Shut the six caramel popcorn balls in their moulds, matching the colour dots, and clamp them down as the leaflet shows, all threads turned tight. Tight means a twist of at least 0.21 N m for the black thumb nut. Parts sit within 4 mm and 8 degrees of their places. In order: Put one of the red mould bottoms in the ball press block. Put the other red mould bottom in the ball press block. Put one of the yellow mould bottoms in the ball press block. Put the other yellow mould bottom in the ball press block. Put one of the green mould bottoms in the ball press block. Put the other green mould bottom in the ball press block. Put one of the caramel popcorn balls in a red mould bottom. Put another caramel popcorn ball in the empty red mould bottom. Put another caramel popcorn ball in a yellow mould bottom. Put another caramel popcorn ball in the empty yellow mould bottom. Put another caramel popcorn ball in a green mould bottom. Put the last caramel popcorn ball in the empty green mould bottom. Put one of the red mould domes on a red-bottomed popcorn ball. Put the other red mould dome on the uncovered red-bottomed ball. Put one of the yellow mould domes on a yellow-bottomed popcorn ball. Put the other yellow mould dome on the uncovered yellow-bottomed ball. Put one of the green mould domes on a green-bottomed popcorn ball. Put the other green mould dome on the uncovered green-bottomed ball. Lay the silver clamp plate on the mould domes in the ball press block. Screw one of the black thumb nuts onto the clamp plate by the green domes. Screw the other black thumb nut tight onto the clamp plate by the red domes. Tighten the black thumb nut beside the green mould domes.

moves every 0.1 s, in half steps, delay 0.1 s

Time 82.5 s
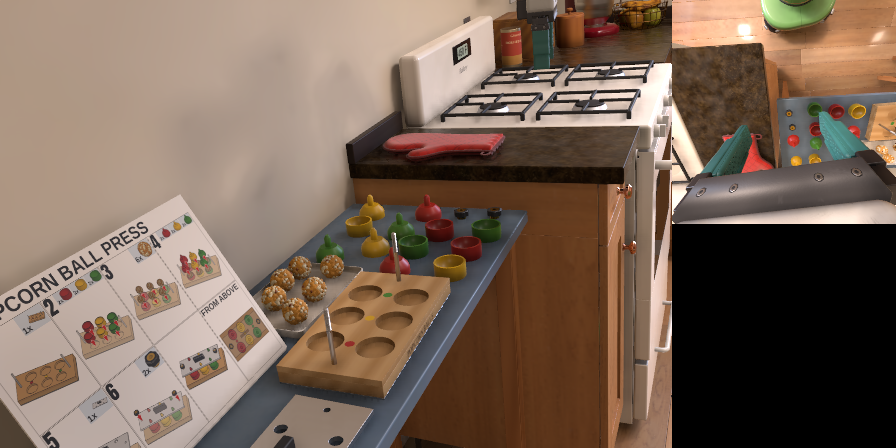C521 R594564607500600500467500406094e674520625

hold
B501504500
B504515500
B507528500
B510539500
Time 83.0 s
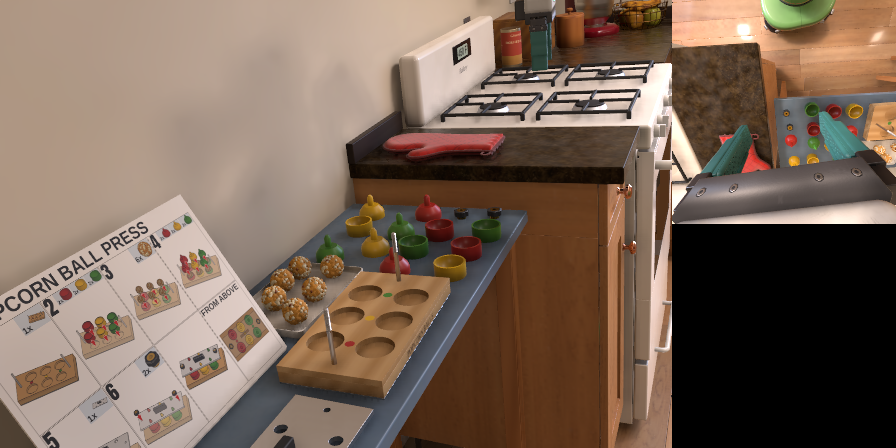C521 R592564603500600500467500406094e672520622

B513548500
B514554501
B514556501
B514553500
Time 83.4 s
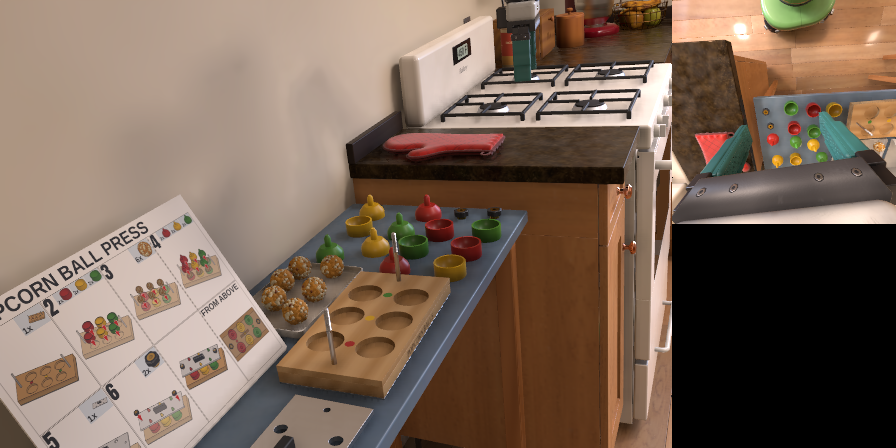C521 R578564584500600500467500406094e660520604

B513547500
B510538500
B506526500
B503513501
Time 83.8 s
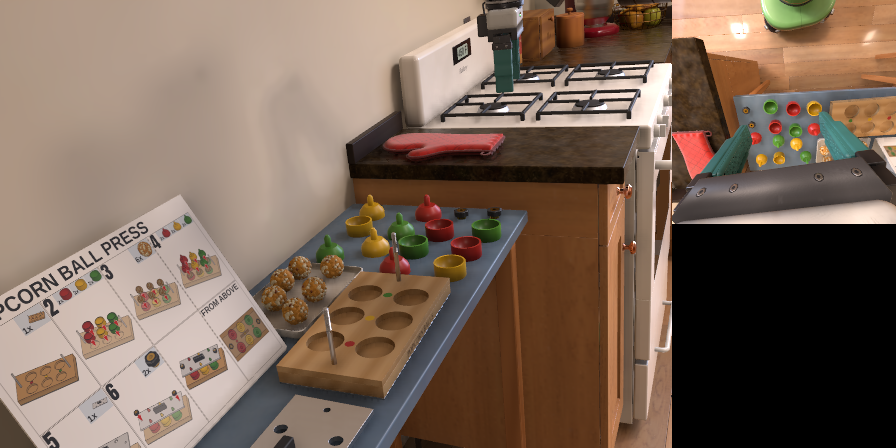C521 R568564568500600500467500406094e648520587

hold
hold
hold
hold
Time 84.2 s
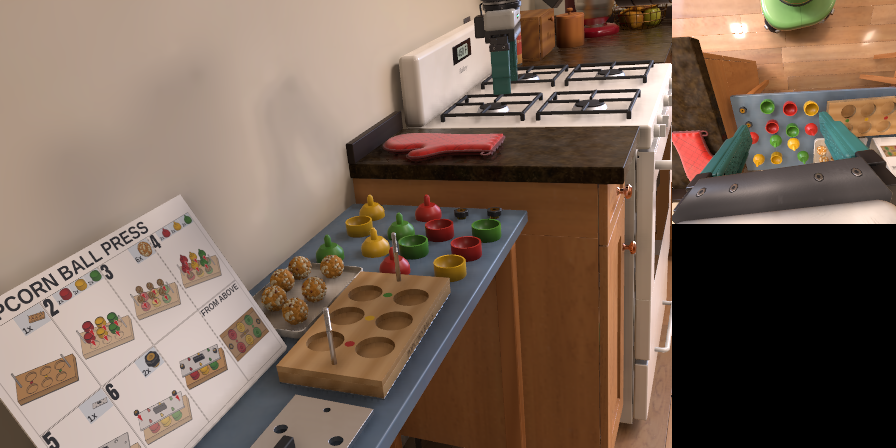C521 R566564566500600500467500406094e646520584

hold
B500500500
R500508500e500508500
R500524500e500524500
R500540500e500540500
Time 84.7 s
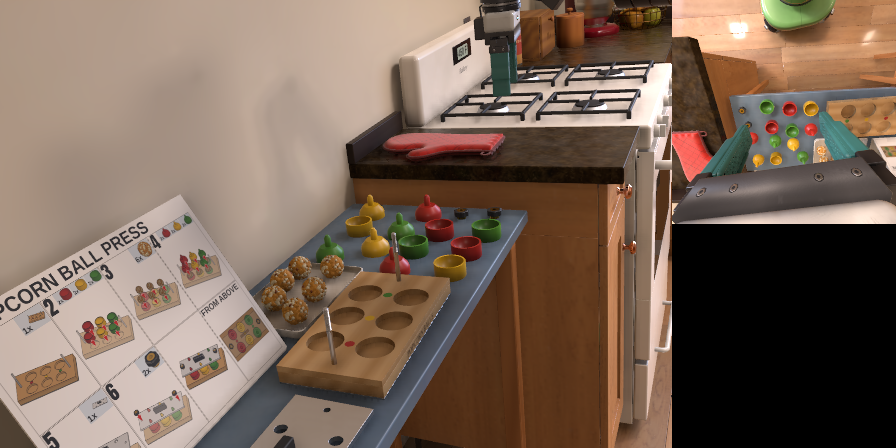C521 R566566566500600500467500406094e646520584

R500546500e500544500
R500544500e500544500
R500536500e498538502
R500518498e502520500
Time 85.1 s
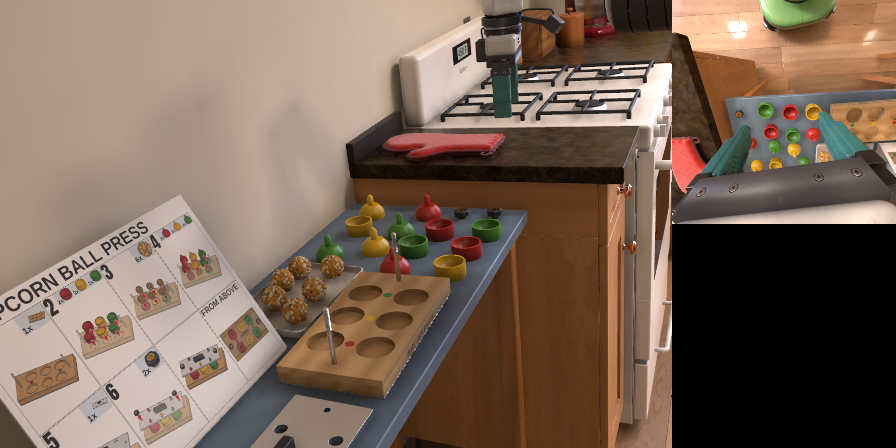C521 R566575566500600500467500406094e646529584

Re500506500
hold
R500502500
hold
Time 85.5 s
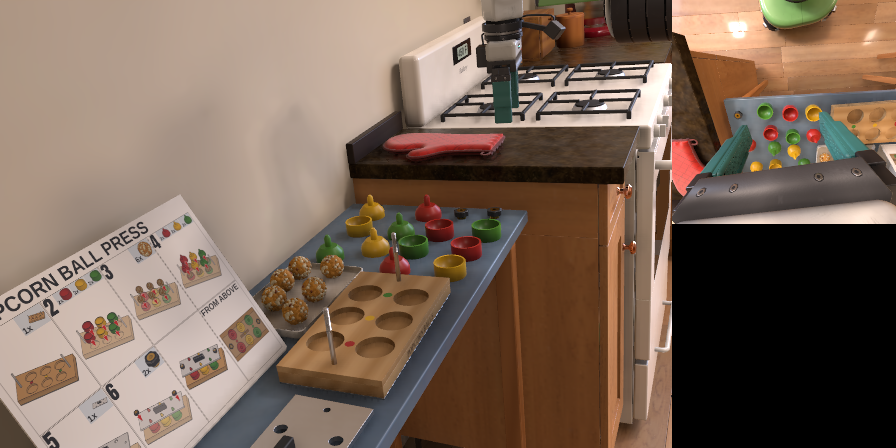C521 R566577566500600500467500406094e646532584

R500500500500500500487
R487514504500508500500e493484505
R472536508500518500500e480480511
R460556510500526500500
R454566511500532500500
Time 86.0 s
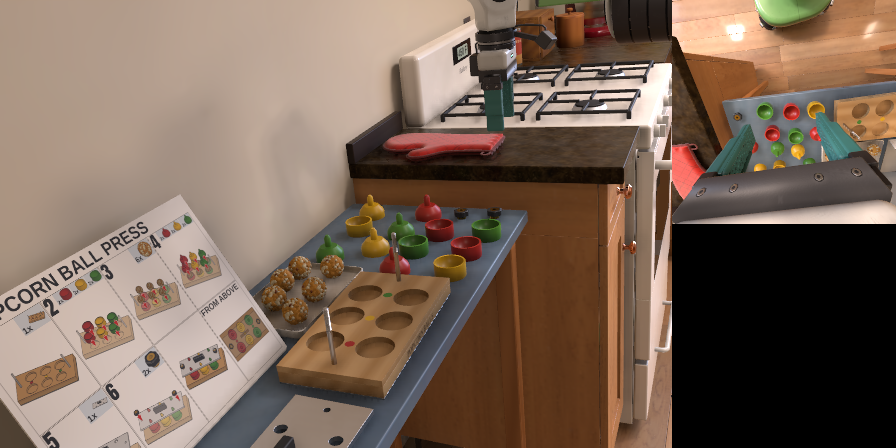C521 R562582568500600500459500409082e644530585

R454574511500536500500
R458578509500536502500
R464580508502534502500
R470582509502534500500
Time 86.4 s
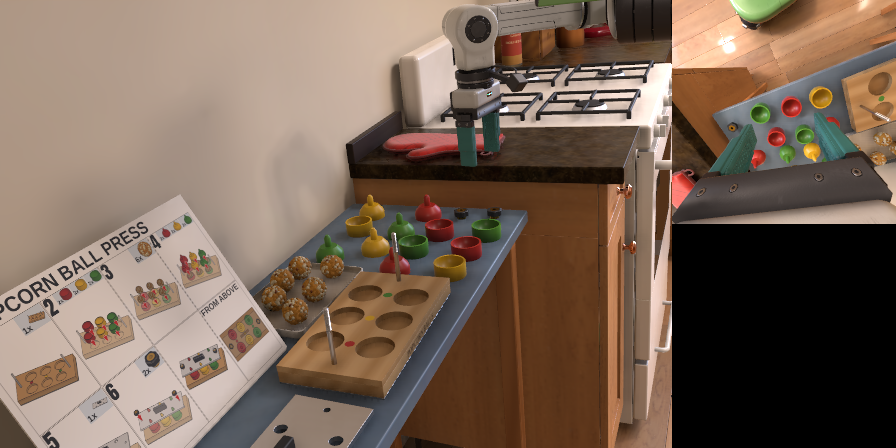C521 R553598570500600499437500423081e634538588

R473584506500536500500e476560496
R479584505500536500500e481564491
R481586503502534500500e485560490
R485586504502534502500e488560484
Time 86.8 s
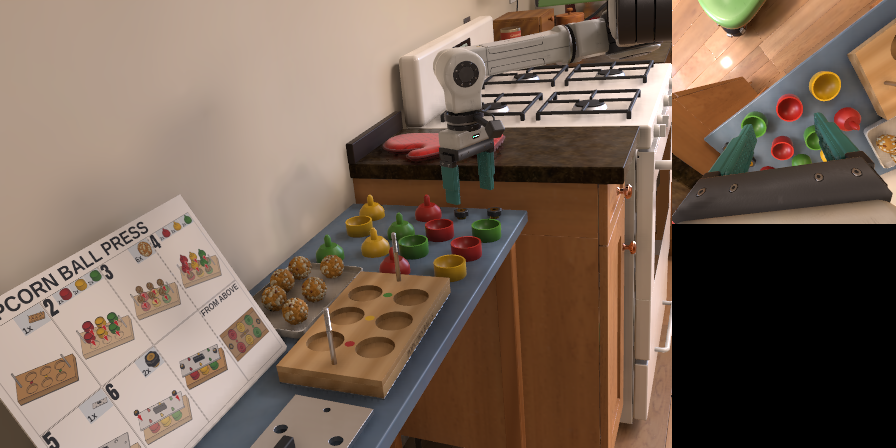C521 R548616571501600500419500442081e629550588

R487580504500530502500
R489570504500524500500
R492548501500514500500
R496524499
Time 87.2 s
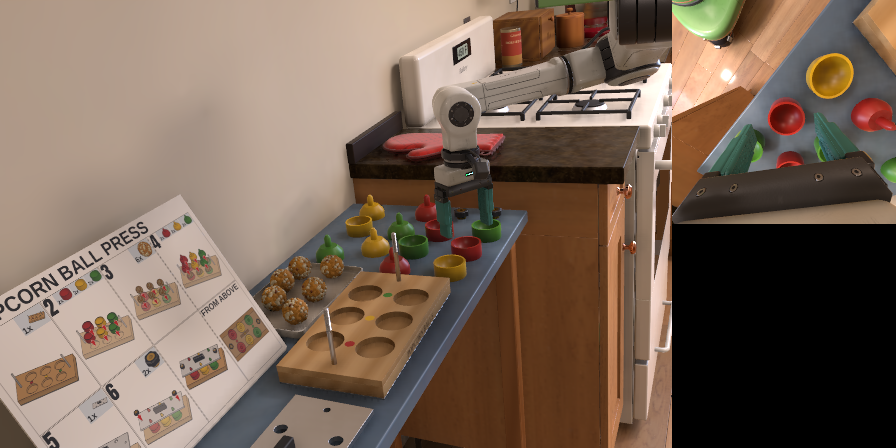C521 R545633572500600500409500460081e626561585

R500508500
R500502500
hold
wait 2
R498516500
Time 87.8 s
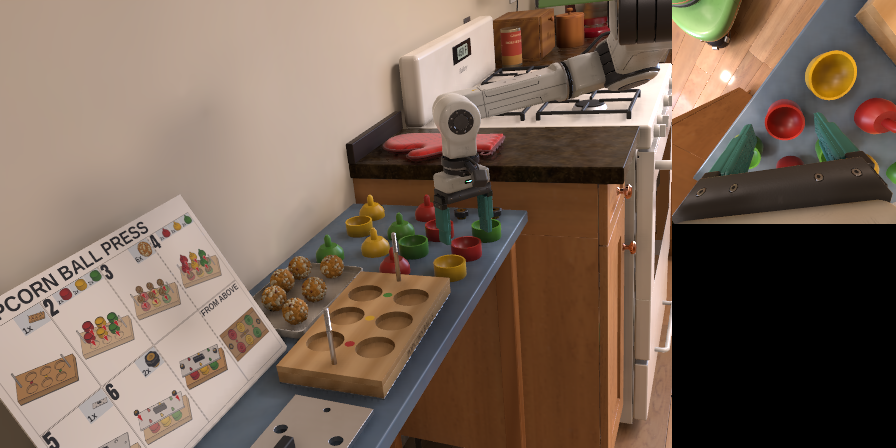C521 R545635572500600500408500460081e626563584

R498534502502502500460
R498534502502502500460e495522491
R500522500500500500460
R500510500
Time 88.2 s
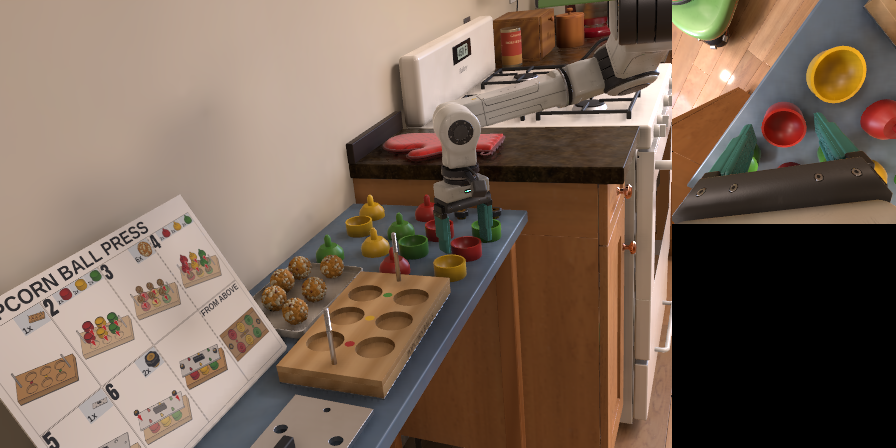C521 R544640572500600500408500461081e625566583

hold
R500500500500500500460
R500500500500500500460
R500500500500500500460
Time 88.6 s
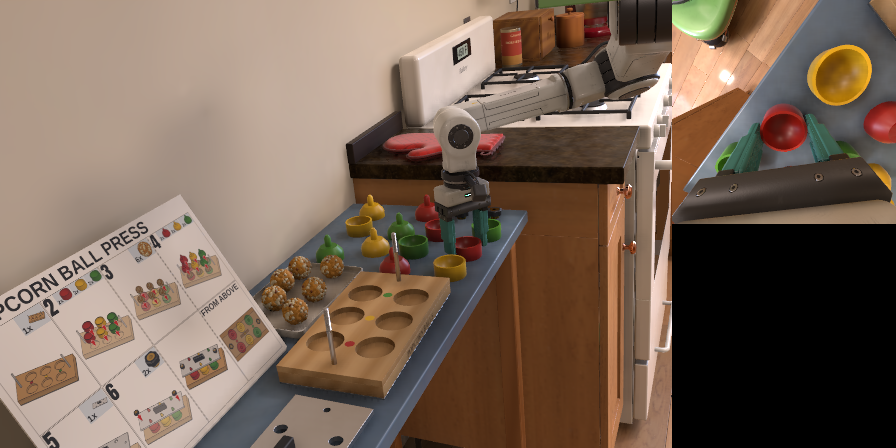C521 R544642572500600500408500461058e625567583

R500500500500500500490
R500500500500500500490
R500500500500500500490
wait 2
R500470498
R498436498
R493410493e495462517
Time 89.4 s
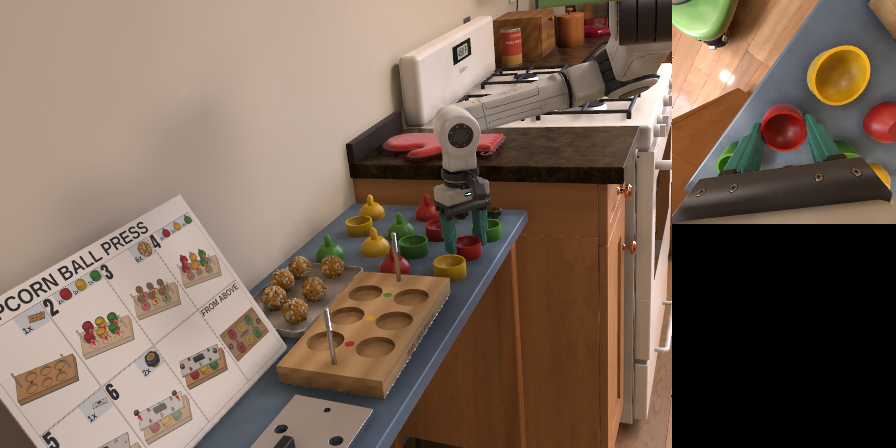C521 R544639572500600500408500461057e625566583

R486400484e485462518
R477400470e468460521
R466408458e448462522
R452424444e428472521
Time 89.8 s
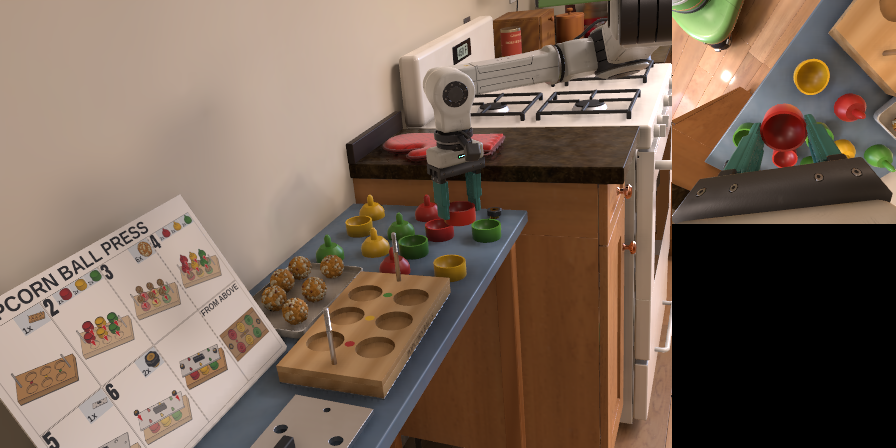C521 R541619569500600500408500461057e622557587

R442440432e409484513
R436460423
R432476418
R429490415
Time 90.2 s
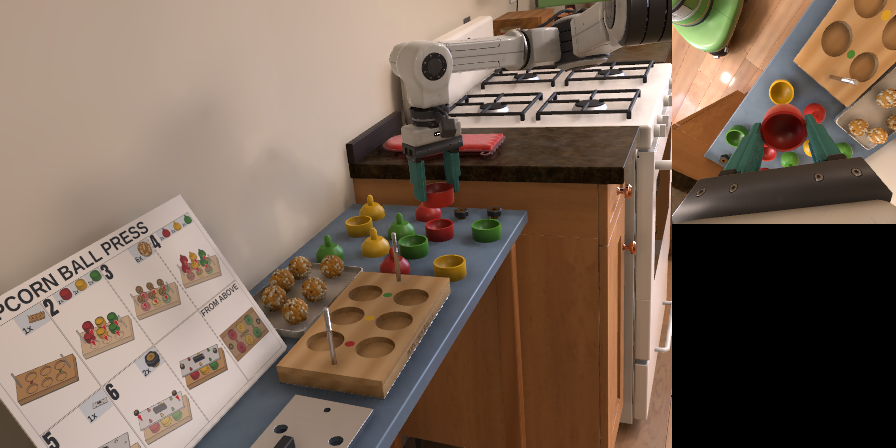C521 R529606555500600500408500461057e604553591

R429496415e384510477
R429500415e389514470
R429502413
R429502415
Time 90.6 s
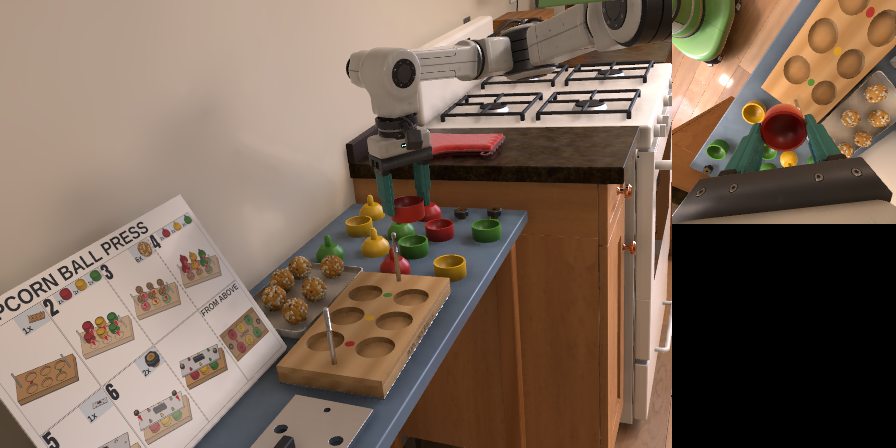C521 R514605537501600500408501461057e579554587

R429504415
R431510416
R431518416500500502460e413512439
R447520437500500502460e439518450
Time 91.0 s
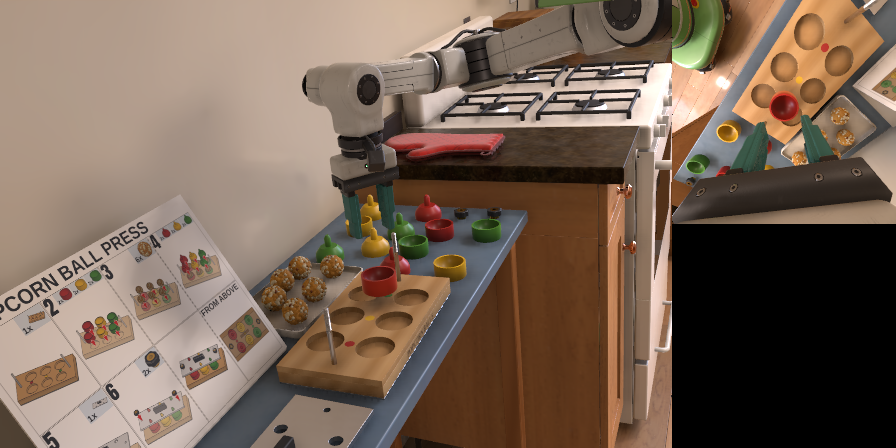C521 R498606519501600500408501461047e556554577

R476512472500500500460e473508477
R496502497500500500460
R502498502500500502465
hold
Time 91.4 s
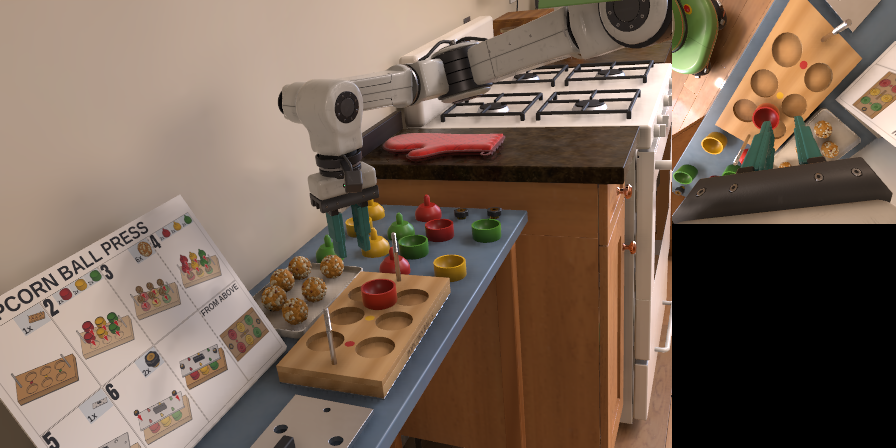C521 R491609511501600501408501461026e548556571

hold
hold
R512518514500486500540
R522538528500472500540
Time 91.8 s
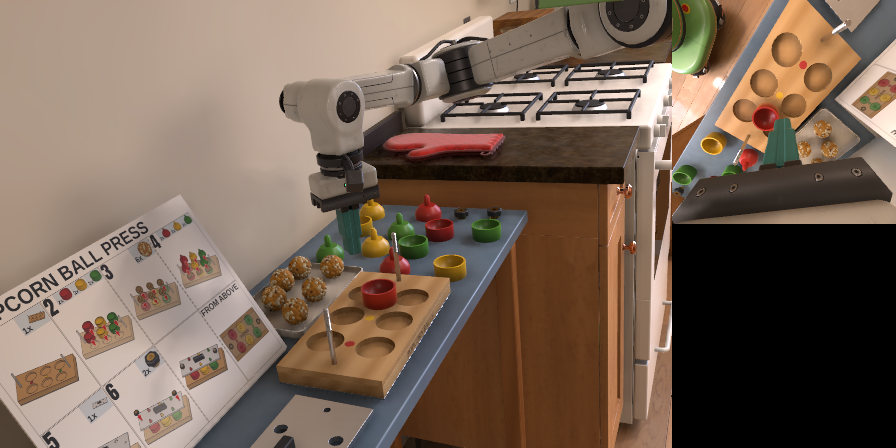C521 R492609511500600500408500461000e548556571

R527550533500466500540
R527552531500466500540
R524554528500468500540
R520552524500474500540
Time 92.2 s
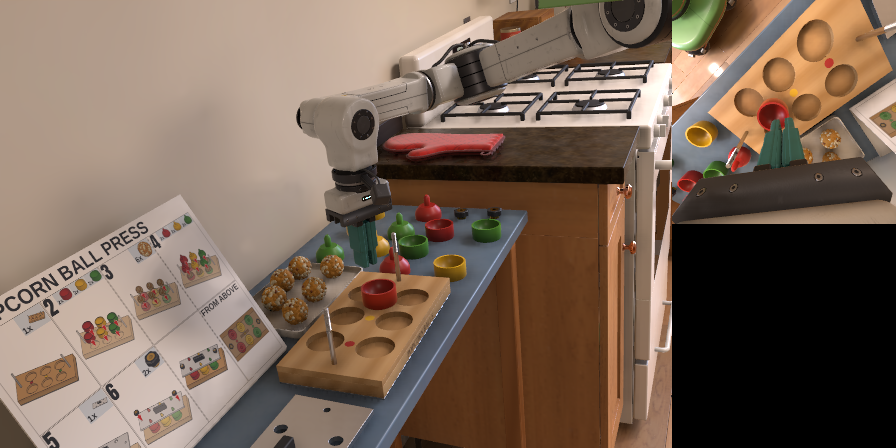C521 R497618517500600500419500441010e556559575

R512538514500484500540
R507520507500494500540
R502506502500500500540
R502500502500502500535e504508499
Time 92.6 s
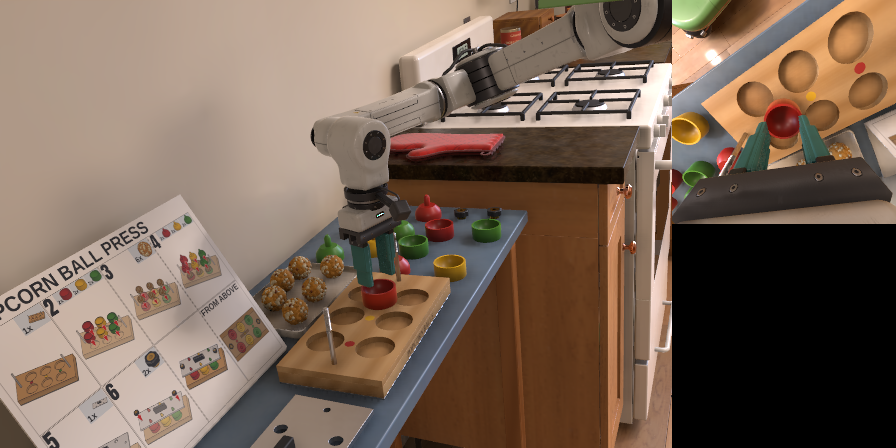C521 R500627521500600500427500431046e560561577

R500500500
hold
hold
R500498500
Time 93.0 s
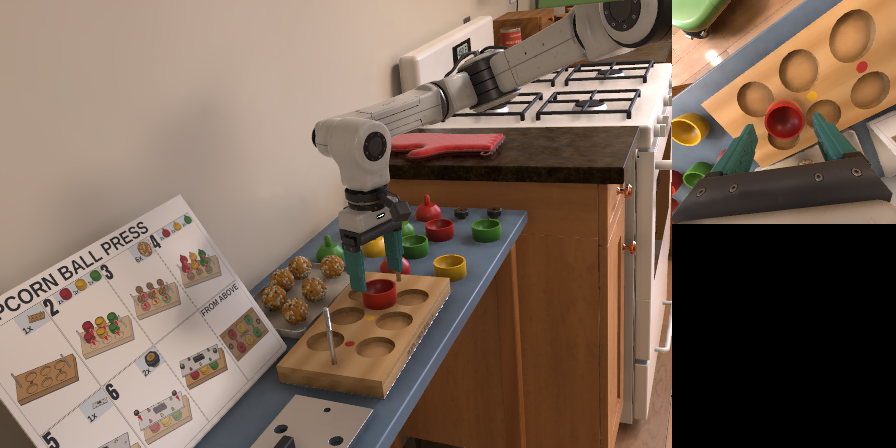C521 R500627521500600500427500432081e561562577

hold
hold
R500518500
R500534500500498498460
R500532498500498498460
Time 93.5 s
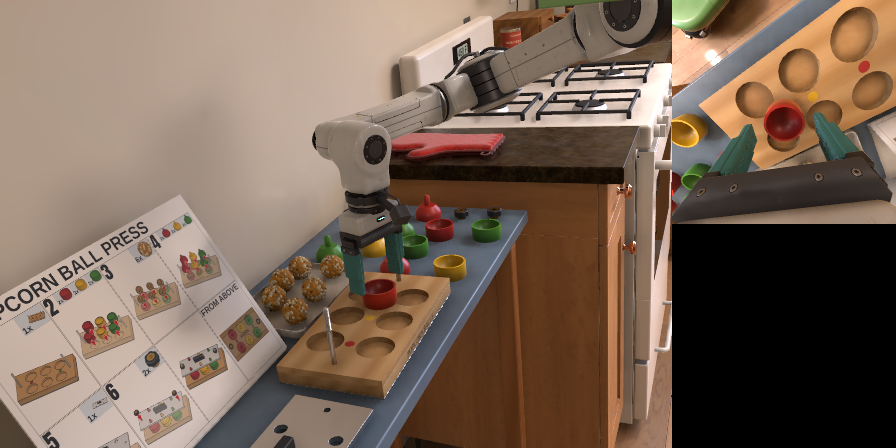C521 R500629521500600500427500432081e561563576

R500520498500500500460
R500510500
hold
R500500500500500500460
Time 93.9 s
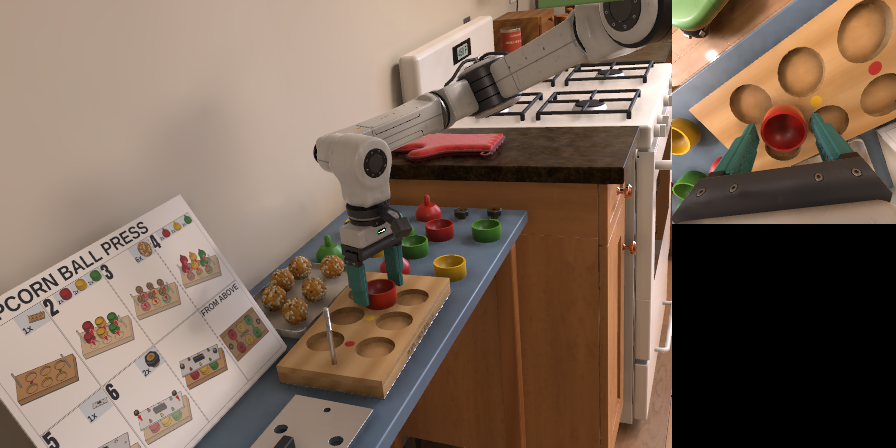C521 R500633521500600500427500431069e561565575

R500500500500500500460
R500500500500500500490
R500500500500500500490
R500500500500500500490
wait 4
R497472495
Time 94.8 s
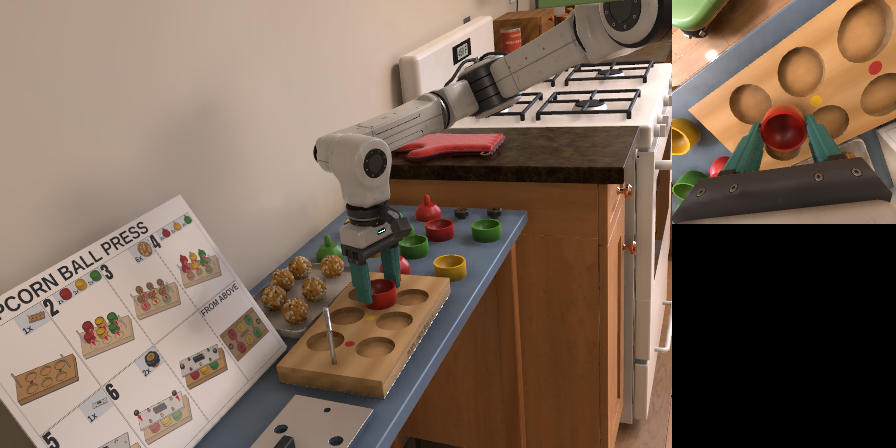C521 R500633521500600500427500431058e561565575

R488448484
R466456458e451486476
R445480430e427498450
R431496416e416500432
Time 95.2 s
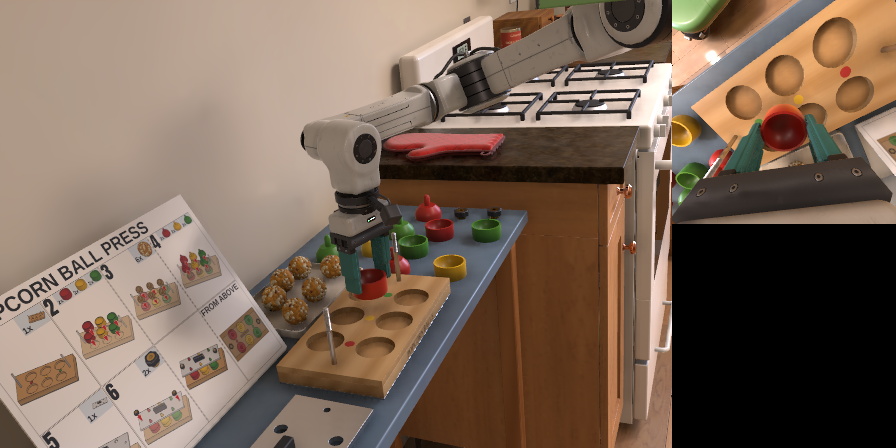C521 R494626515501600500427500431058e556562574

R431504416e421500426
R437516425e436506431
R447522437
R466520460
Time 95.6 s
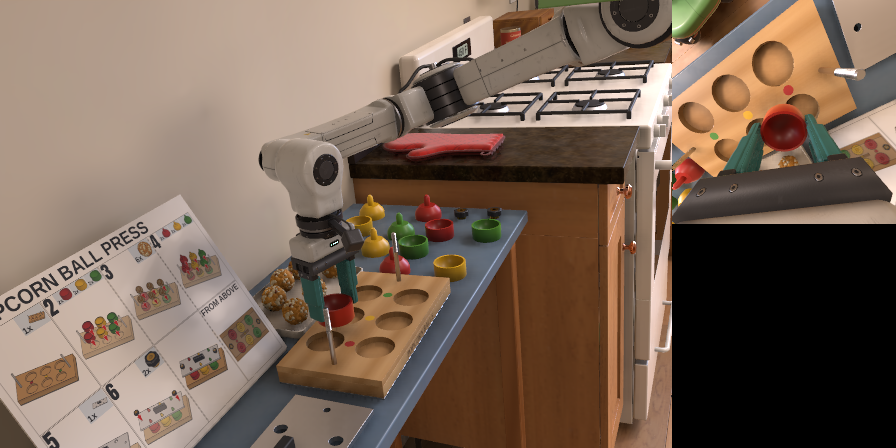C521 R480628498501600500427501431058e539562559

R485514481
R495508495
hold
hold
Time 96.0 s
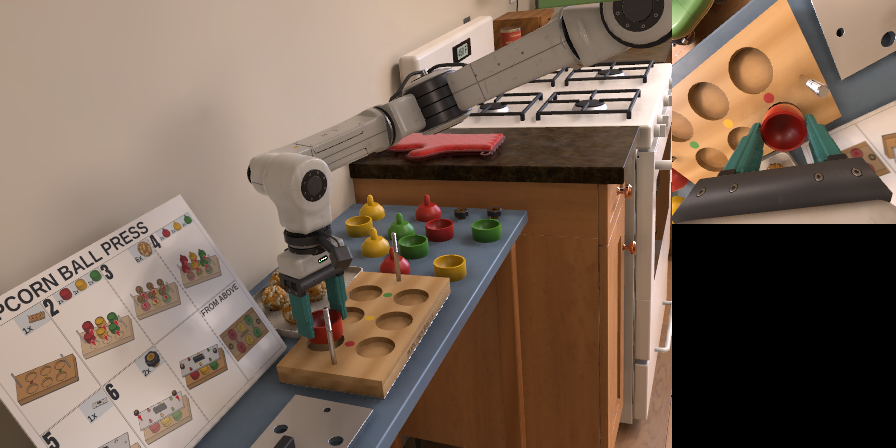C521 R477631494500600500427500431058e534563553

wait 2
R500506502
R499514504500500502500
R500518502
R500518500
